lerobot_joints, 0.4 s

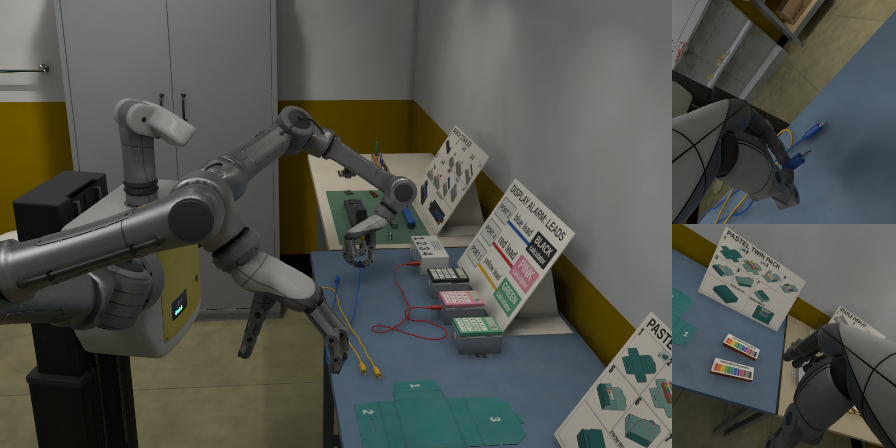R joints 70 120 -46 109 -70 71 -164, 442 -448 378, 0 0 -100, 100 0 0, 104, tips 9 -10 133, 25 112 135, 6 113 135, -11 113 131. L joints 84 91 -117 79 -49 94 -3, 427 528 62, 6 -24 -97, 97 23 0, 0, tips 18 -41 122, 21 -61 123, 7 -48 68, -11 -45 60. Torso joints 678. Base. Camera 619 -1275 886, -13 92 -36, 99 15 1
{"right_j1.pos": 69.7, "right_j2.pos": 120.1, "right_j3.pos": -46.4, "right_j4.pos": 108.6, "right_j5.pos": -69.6, "right_j6.pos": 71.4, "right_j7.pos": -164.4, "right_grip.pos": 100, "right_thumb_x.pos": 8.8, "right_thumb_y.pos": -10.0, "right_thumb_z.pos": 133.1, "right_index_x.pos": 24.9, "right_index_y.pos": 112.3, "right_index_z.pos": 134.9, "right_middle_x.pos": 6.5, "right_middle_y.pos": 112.7, "right_middle_z.pos": 135.3, "right_ring_x.pos": -11.4, "right_ring_y.pos": 113.1, "right_ring_z.pos": 131.3, "left_j1.pos": 84.4, "left_j2.pos": 91.0, "left_j3.pos": -117.5, "left_j4.pos": 79.1, "left_j5.pos": -49.1, "left_j6.pos": 94.1, "left_j7.pos": -2.7, "left_grip.pos": 0, "left_thumb_x.pos": 18.1, "left_thumb_y.pos": -40.9, "left_thumb_z.pos": 122.0, "left_index_x.pos": 20.5, "left_index_y.pos": -61.2, "left_index_z.pos": 122.7, "left_middle_x.pos": 6.7, "left_middle_y.pos": -47.6, "left_middle_z.pos": 68.4, "left_ring_x.pos": -10.8, "left_ring_y.pos": -45.3, "left_ring_z.pos": 60.4, "t1.pos": 677.8, "forward.pos": 0.0, "left.pos": 0.0, "turn_left.pos": 0.0}

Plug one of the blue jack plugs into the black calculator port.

{"right_j1.pos": 69.8, "right_j2.pos": 120.2, "right_j3.pos": -46.5, "right_j4.pos": 108.6, "right_j5.pos": -69.5, "right_j6.pos": 71.4, "right_j7.pos": -164.4, "right_grip.pos": 100, "right_thumb_x.pos": 8.8, "right_thumb_y.pos": -9.9, "right_thumb_z.pos": 133.1, "right_index_x.pos": 24.9, "right_index_y.pos": 112.2, "right_index_z.pos": 134.9, "right_middle_x.pos": 6.5, "right_middle_y.pos": 112.7, "right_middle_z.pos": 135.4, "right_ring_x.pos": -11.4, "right_ring_y.pos": 113.0, "right_ring_z.pos": 131.4, "left_j1.pos": 87.6, "left_j2.pos": 85.0, "left_j3.pos": -116.4, "left_j4.pos": 75.0, "left_j5.pos": -57.2, "left_j6.pos": 100.7, "left_j7.pos": -14.0, "left_grip.pos": 0, "left_thumb_x.pos": 21.1, "left_thumb_y.pos": -66.1, "left_thumb_z.pos": 108.9, "left_index_x.pos": 24.0, "left_index_y.pos": -38.2, "left_index_z.pos": 107.7, "left_middle_x.pos": 6.7, "left_middle_y.pos": -48.0, "left_middle_z.pos": 67.9, "left_ring_x.pos": -10.8, "left_ring_y.pos": -46.1, "left_ring_z.pos": 60.2, "t1.pos": 677.6, "forward.pos": -0.1, "left.pos": 0.0, "turn_left.pos": 0.0}
